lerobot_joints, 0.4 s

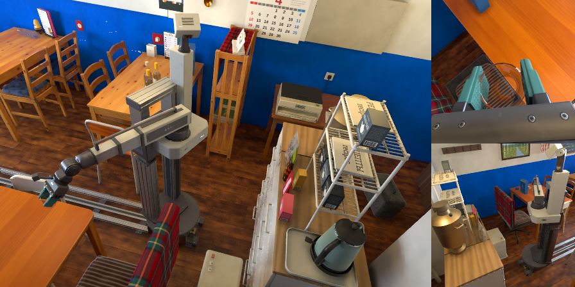R joints 100 100 93 2 -40 -2, -77 -722 1113, -12 -76 -64, -99 16 0, 46. Torso joints 760. Base. Camera 873 -915 2169, -38 63 -67, 81 58 9
{"j1.pos": 100.2, "j2.pos": 100.3, "j3.pos": 92.8, "j4.pos": 1.5, "j5.pos": -40.0, "j6.pos": -1.9, "grip.pos": 49, "t1.pos": 760.4, "forward.pos": 0.0, "left.pos": 0.0, "turn_left.pos": 0.0}

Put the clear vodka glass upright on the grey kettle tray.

{"j1.pos": 93.3, "j2.pos": 67.9, "j3.pos": 60.7, "j4.pos": 1.5, "j5.pos": -39.9, "j6.pos": -2.1, "grip.pos": 46, "t1.pos": 760.4, "forward.pos": 0.0, "left.pos": 0.0, "turn_left.pos": 0.0}
